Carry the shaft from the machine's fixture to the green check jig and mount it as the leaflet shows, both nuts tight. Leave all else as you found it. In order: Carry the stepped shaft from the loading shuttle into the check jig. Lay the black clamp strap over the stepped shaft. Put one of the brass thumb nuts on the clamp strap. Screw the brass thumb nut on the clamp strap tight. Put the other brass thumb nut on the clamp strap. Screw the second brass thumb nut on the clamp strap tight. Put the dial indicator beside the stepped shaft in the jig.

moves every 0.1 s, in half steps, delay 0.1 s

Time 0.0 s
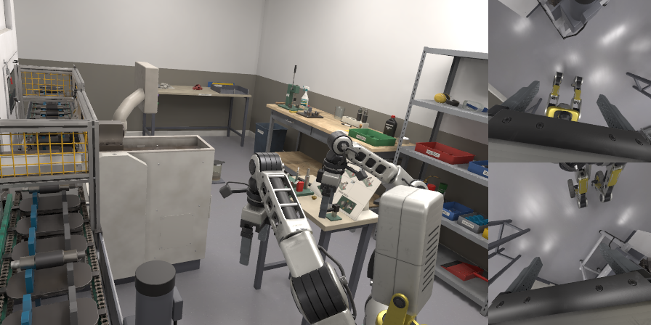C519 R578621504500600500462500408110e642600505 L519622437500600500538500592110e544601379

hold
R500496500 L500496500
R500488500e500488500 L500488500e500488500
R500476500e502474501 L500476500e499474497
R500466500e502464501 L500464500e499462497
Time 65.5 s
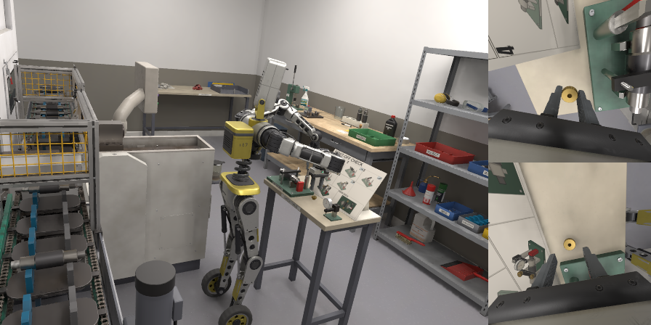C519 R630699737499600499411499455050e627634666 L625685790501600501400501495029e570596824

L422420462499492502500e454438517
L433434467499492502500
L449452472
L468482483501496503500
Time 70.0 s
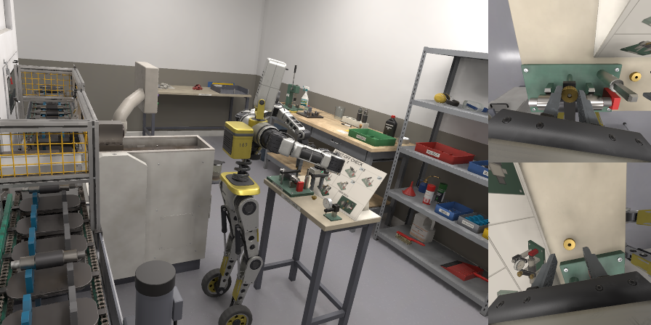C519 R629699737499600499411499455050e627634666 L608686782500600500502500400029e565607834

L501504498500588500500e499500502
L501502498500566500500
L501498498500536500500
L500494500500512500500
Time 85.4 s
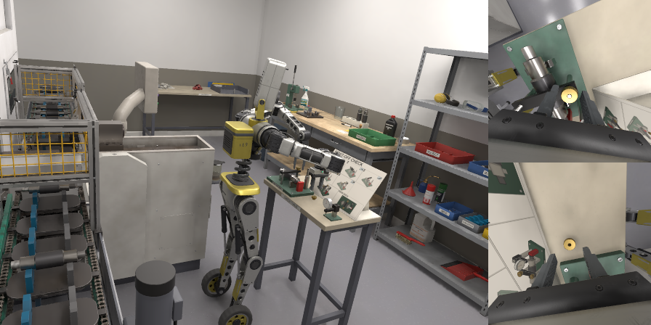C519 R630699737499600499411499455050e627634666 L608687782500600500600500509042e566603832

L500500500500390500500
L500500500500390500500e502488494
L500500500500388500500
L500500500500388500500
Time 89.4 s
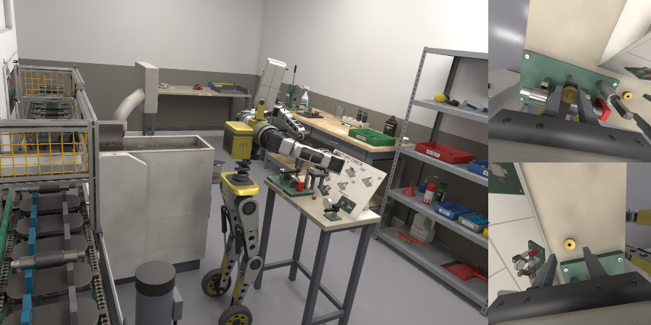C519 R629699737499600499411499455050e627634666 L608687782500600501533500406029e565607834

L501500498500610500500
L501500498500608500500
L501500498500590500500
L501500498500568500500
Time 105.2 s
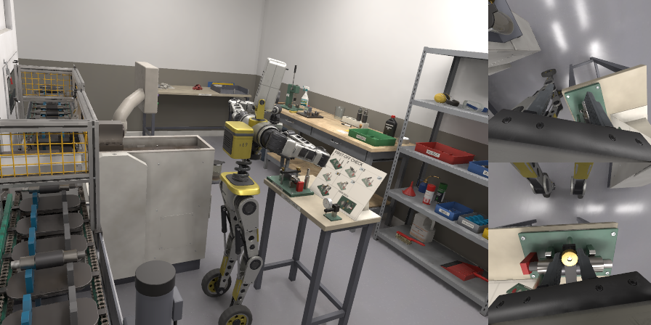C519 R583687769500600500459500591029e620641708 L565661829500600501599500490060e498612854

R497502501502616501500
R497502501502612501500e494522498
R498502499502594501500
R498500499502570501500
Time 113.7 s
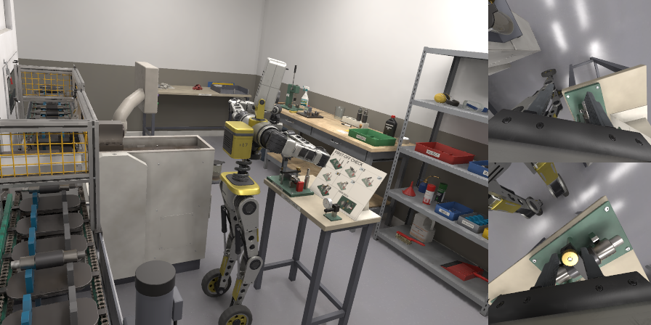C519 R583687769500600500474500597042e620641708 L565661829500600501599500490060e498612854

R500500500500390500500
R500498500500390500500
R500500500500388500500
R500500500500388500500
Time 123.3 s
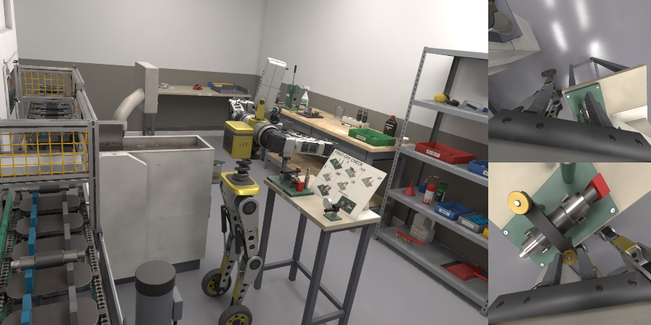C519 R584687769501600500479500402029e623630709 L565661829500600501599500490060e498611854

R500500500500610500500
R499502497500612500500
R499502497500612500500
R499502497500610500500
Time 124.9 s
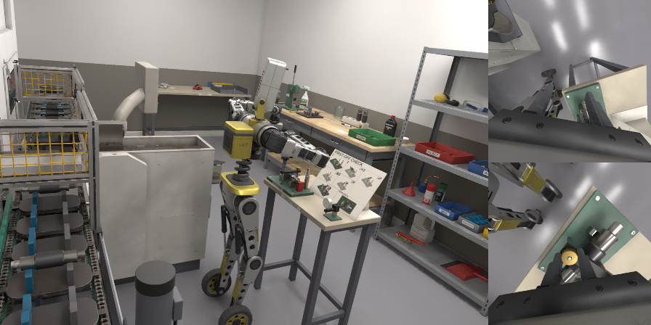C519 R584687769500600500541500591029e619645708 L565661829500600501599500490060e498611854

R498502499502566501500
R498500499502536501500
R498500499500512500500
R498500499500502500500
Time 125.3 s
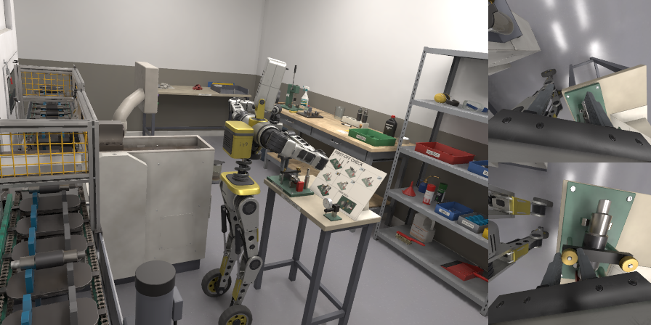C519 R584687769500600500568500574029e618646708 L565661829500600501599500490060e498611854

hold
R498500499500500500515
R498500499500498500514
hold
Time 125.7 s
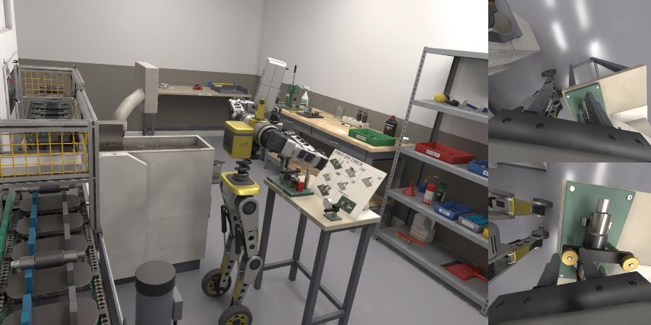C519 R583687769500600500568500573043e618646708 L565661829500600501599500490060e498611854

hold
R502500501500496500500
R500500500500474500500
R500500500500448500500
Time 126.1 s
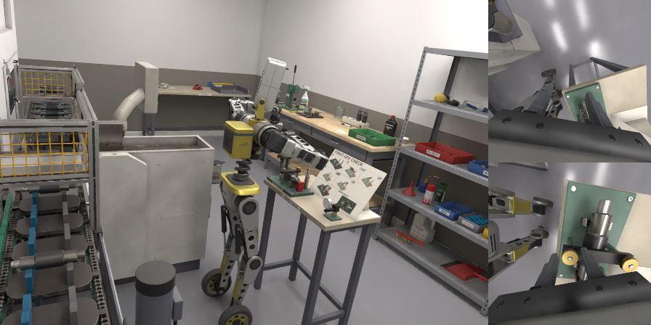C519 R583687769500600500561500579043e619646708 L565661829500600501599500490060e498611854

R500500500500420500500
R500500500500400500500
R500500500500392500500
R500500500500390500500e509474501
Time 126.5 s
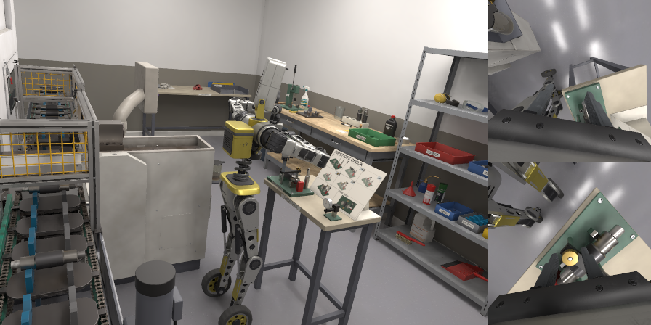C519 R583687769500600500496500600043e620642708 L565661829500600501599500490060e498611854

R500500500500390500500
R500500500500390500500
R500500500500388500500
R500500500500388500500
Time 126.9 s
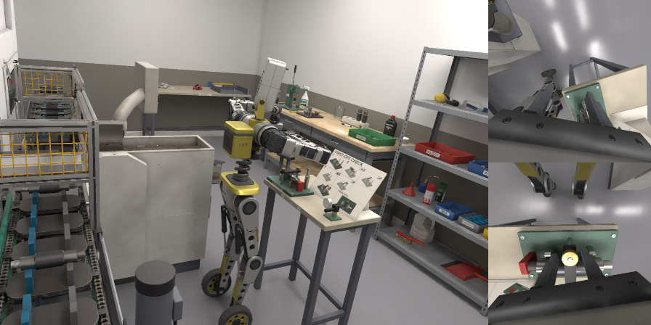C519 R583687769500600500422500563043e621637708 L565661829500600501599500490060e498611854

R500500500500390500500
R500500500500390500500
R500500500500390500500e502480504
R500500500498390499500
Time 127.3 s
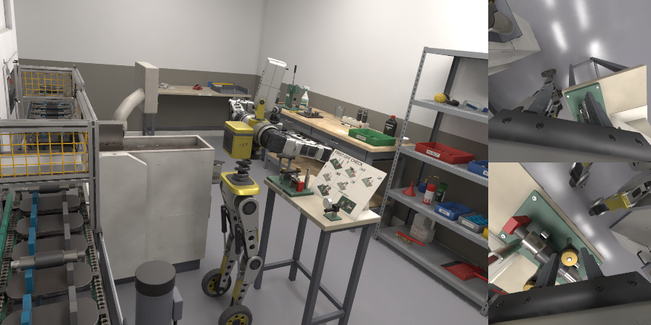C519 R583687769500600500401500485043e622634708 L565661829500600501599500490060e498611854

R500500500500388500500
R500500500500388500500
R500500500500390500500
R499500502500390500500
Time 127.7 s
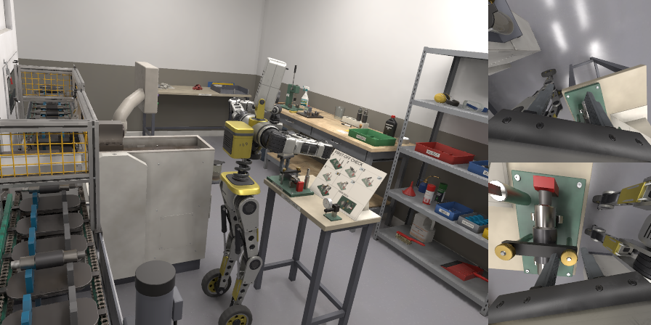C519 R583687769500600500446500416043e623631709 L565661829500600501599500490060e498611854

R500500500500390500500
R500500500500390500500e503484499
R500500500500390500500
R500500500501388498500
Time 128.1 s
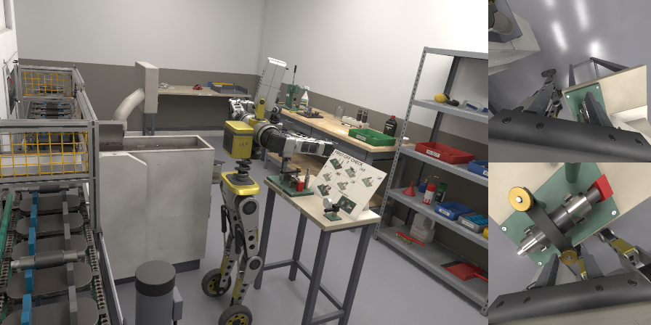C519 R583687769500600500526499404043e623628709 L565661829500600501599500490060e498611854

R500500500500388500500
R502500501500394500500
R500500500500412500500
R500500500500434500460
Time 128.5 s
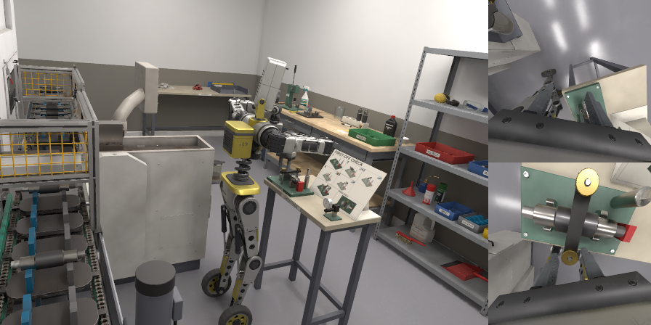C519 R583687769500600500586500450043e623626709 L565661829500600501599500490060e498611854

R500500500500462500460
R500500500500488500466
hold
R500500500500504500500
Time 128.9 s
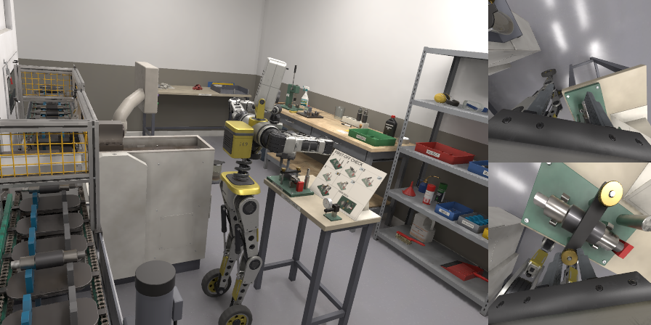C519 R584687769500600500594500465028e623626709 L565661829500600501599500490060e498611854

R500500500500526500500
R500500500500556500500e501500498
R500500500500584500500
R500500500500604500500
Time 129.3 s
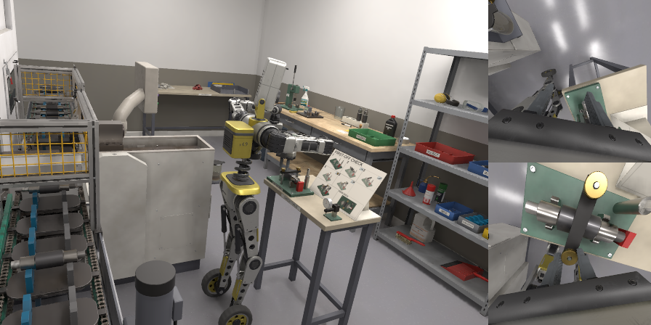C519 R584687769500600500573500432028e623626709 L565661829500600501599500490060e498611854

R500500500500614500500
R500500500502616501500e500504500
R500500500502616501500
R500500500500614500500
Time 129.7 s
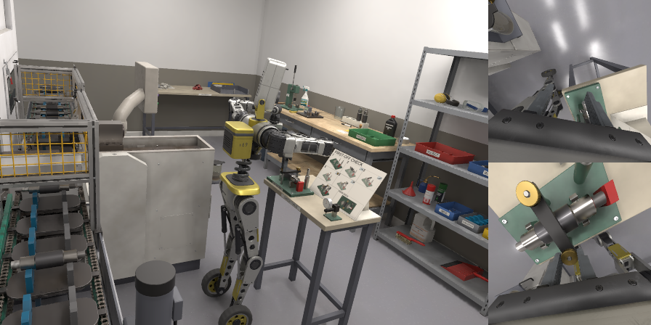C519 R583687769500600500495500400028e623628709 L565661829500600501599500490060e498612854

R500500500500614500500
R500500500500616500500
R499500497500616500500
R499500497500616500500
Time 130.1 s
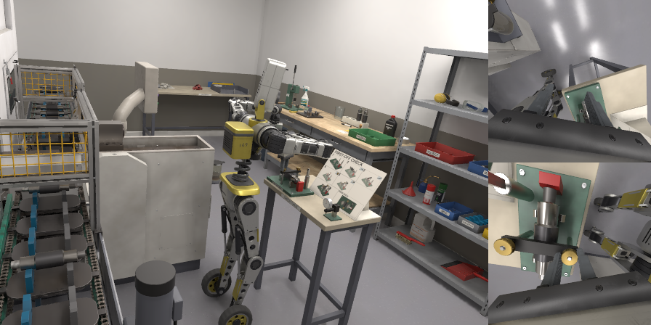C519 R584687770500600500420500440028e622632709 L565661829500600501599500490060e498612854

R499500497500616500500
R499500497500616500500
R499500497500616500500
R498500499500616500500e497514498
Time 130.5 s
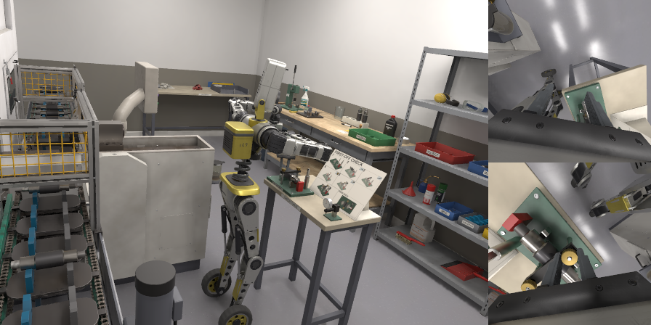C519 R584688770500600500403500523028e622636709 L565661829500600501599500490060e498612854

R498500499500616500500
R498500499500616500500
R498500499500616500500
R498500499500616500500e497516498
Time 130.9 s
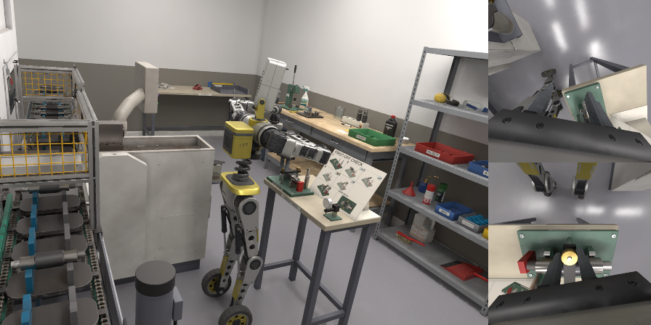C519 R584688769500600500454500589028e621640708 L565661829500600501599500490060e498611854

R498500499502618501500
R498500499502616501500
R498500499500598500500
R498500499500572500500
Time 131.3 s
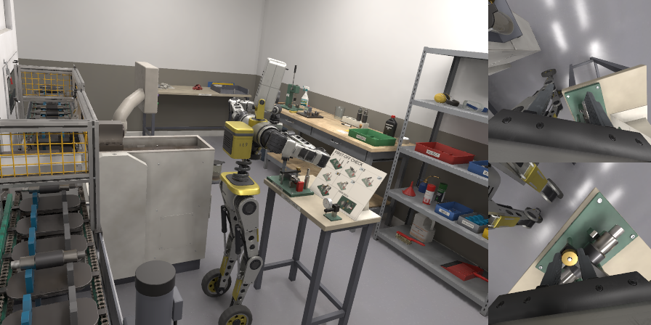C519 R583688769500600500533500594029e619644708 L565661829500600501599500490060e498611854

R501500498500540500500
R501500498
hold
hold
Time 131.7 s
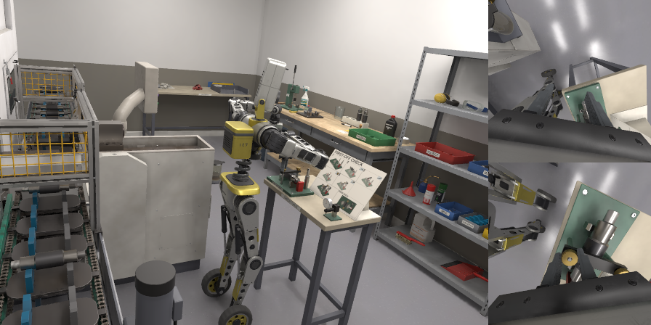C519 R583688770500600501548500588029e619645708 L565661829500600501599500490060e498611854

R501500498500502500515
hold
hold
hold
R500500500500486500500
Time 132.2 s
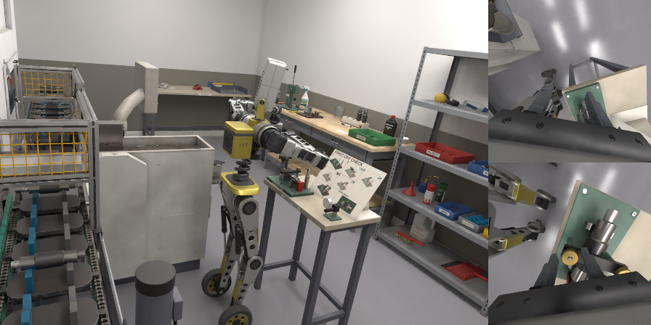C519 R584688769500600501549500587044e619645708 L565661829500600501599500490060e498611854

R500500500500462500500
R500500500500434500500e506480502
R500500500500408500500
R500500500500394500500
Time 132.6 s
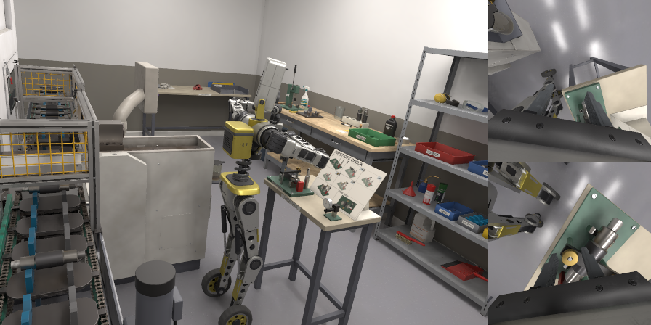C519 R584687769500600500514500599044e620642708 L565661829500600501599500490060e498611854

R498500499498390499500
R500500500500388500500
R500500500500388500500
R500502500500390500500e505476503
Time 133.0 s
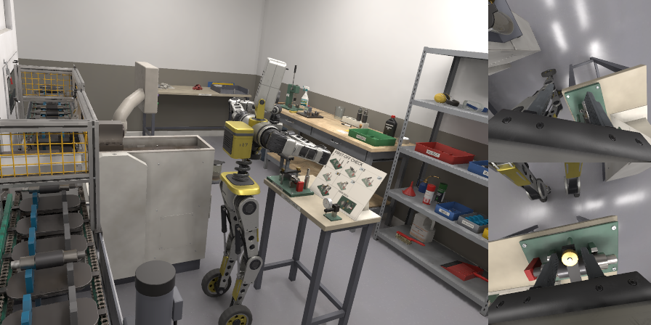C519 R583688769500600500436500576044e621638708 L565661829500600501599500490060e498611854

R499500502500390500500
R500500500500388500500
R500502500500388500500
R500502500500390500500
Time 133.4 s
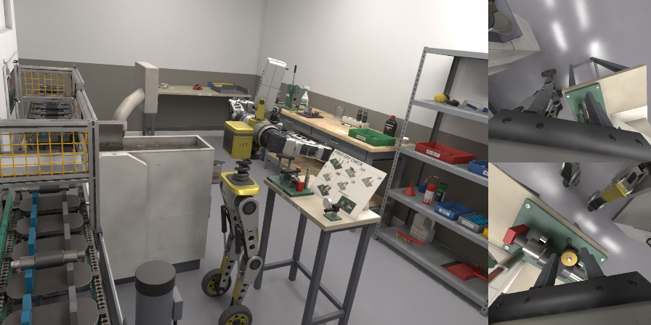C519 R583688769500600500400500502044e622634709 L565661829500600501599500490060e498611854

R500500500500390500500
R500500500500388500500
R500502500500388500500
R500502500501400498500e501480506
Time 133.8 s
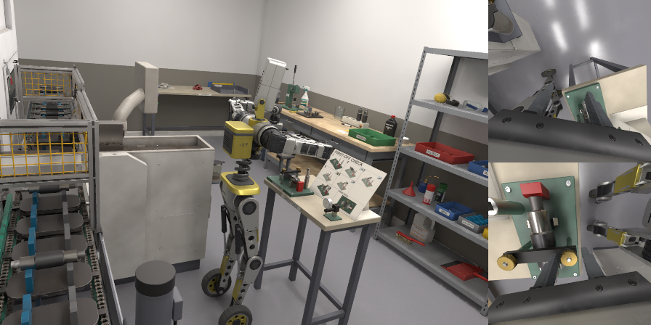C519 R583688769500600500432500427044e622631709 L565661829500600501599500490060e498611854

R500500500501420498500
R500500500500448500460
R500500500500478500460
R501500498500496500471
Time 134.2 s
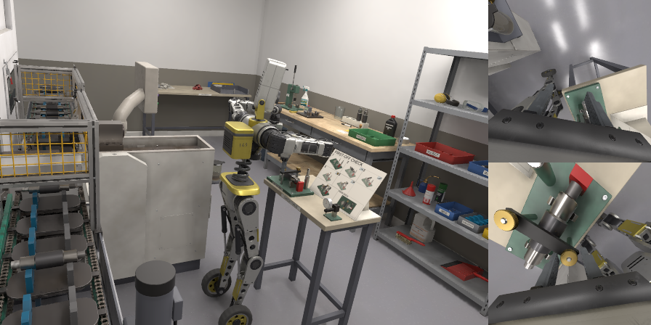C519 R583688769500600500476500403029e623629709 L565661829500600501599500490060e498612854

hold
R501506498
R501516498
R501522498500508500500
R501522498499524502500
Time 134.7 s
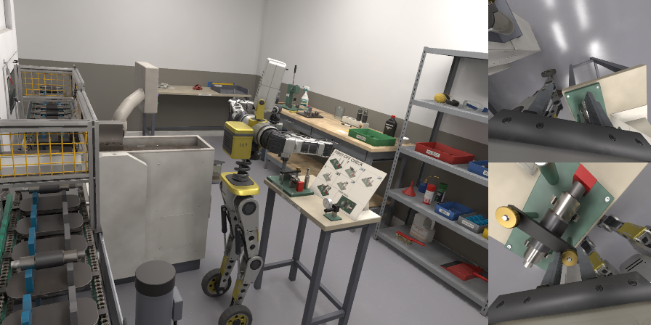C519 R583688769501600501474501403029e623629709 L565661828500600501599500490060e498612854

R501522498497544501500
R499520497500562500500
R498520499500574500500
R498520499500578500500
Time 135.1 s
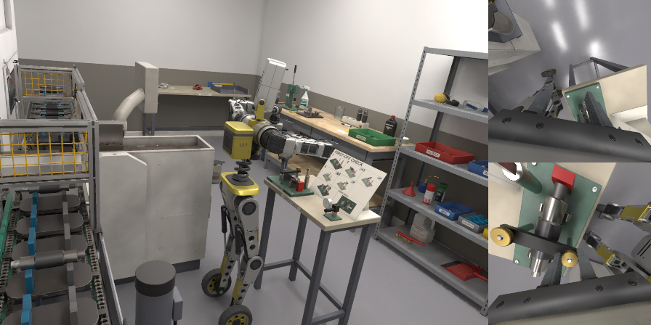C519 R584689769500600499439500421029e622631709 L565661828500600501599500490060e498612854

R498520499500578500500
R499520497500578500500
R499520497500578500500
R499520497500578500500
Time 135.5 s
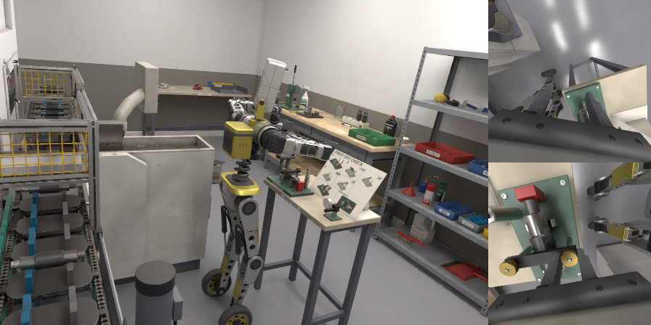C519 R584689769500600500407500465029e622634709 L565661828500600501599500490060e498612854

R498518499500578500500
R498518499500578500500e497514498
R498514499500578500500
R498510499500578500500
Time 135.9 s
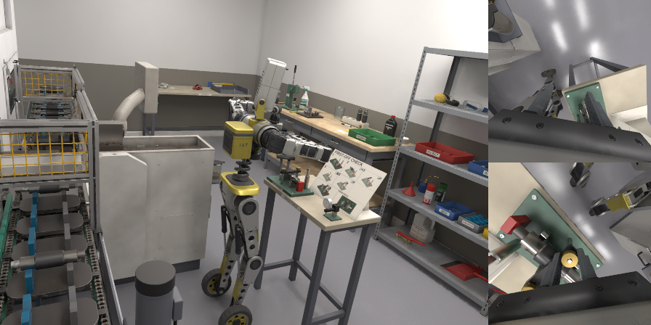C519 R584689769500600500402500518030e622636708 L565661828500600501599500490060e498611854

R499506502500572500500
R499500502500556500500
R501498503500538500515
R499494502
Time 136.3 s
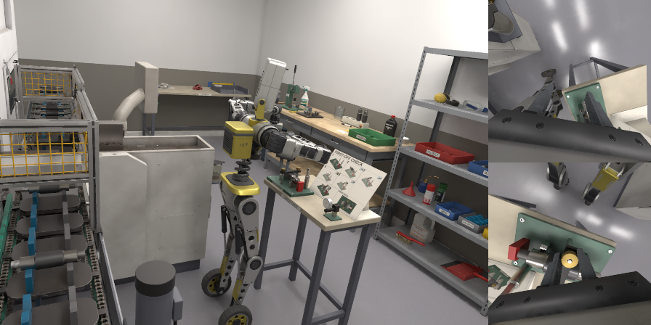C519 R583689769500600500417500555044e621638708 L565661829500600501599500490060e498611854

R500494500500508500500
hold
hold
hold
hold
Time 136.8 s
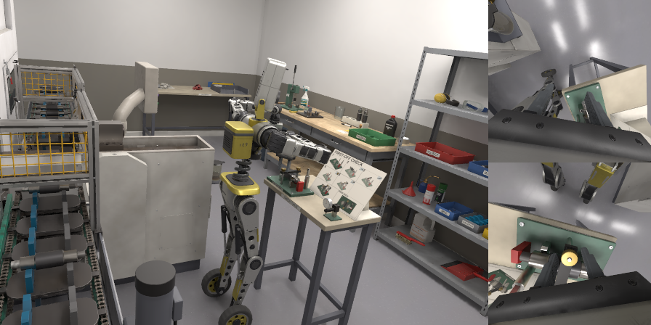C519 R583688769500600500418500558044e621638708 L565661829500600501599500490060e498611854

hold
R500500500500476500500
R500500500500450500500
R500502500500426500500
R500502500500408500500
